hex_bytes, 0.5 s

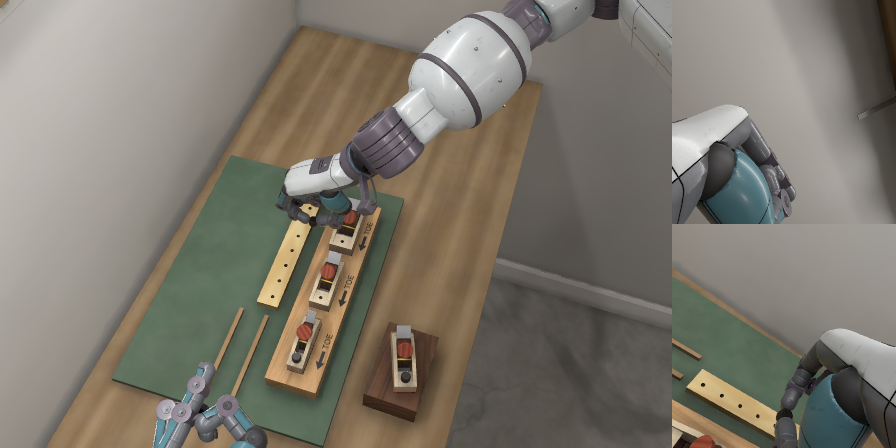R -33 992 718, 0 100 0, -95 0 32, 3, tips 24 40 133, 28 71 136, 8 56 79. L -130 697 296, 5 -18 98, 100 1 -4, 0, tips 29 -54 100, 26 -60 154, 8 -54 93. Base. Camera 1130, 1 81 58, 100 -1 0

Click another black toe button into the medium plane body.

C08630A027F87FE823FED800800800800800800800800800800800800800800800FFF800800800800800800800800800800800800
